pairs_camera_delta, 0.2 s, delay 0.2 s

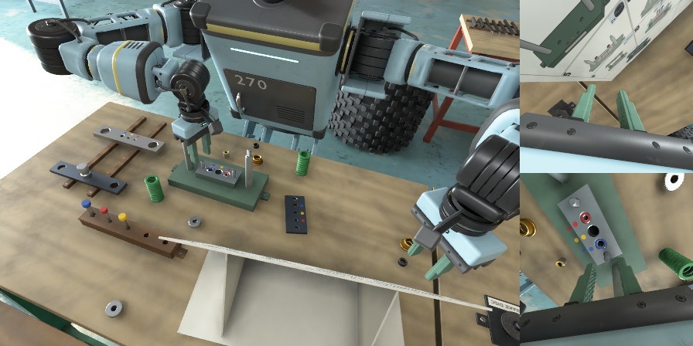R -156 -50 786, -4 70 71, -58 56 -59, 34. L 275 147 497, -4 71 71, -30 -68 67, 35. Base. Camera 617, 4 -70 -71

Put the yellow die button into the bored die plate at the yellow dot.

R: position x=+0 y=+0 z=+0 | L: position x=+0 y=+0 z=+0 rotation rx=-0.1 ry=+0.0 rz=-0.1 | base forward=-11 left=+2 turn_left=+0.0
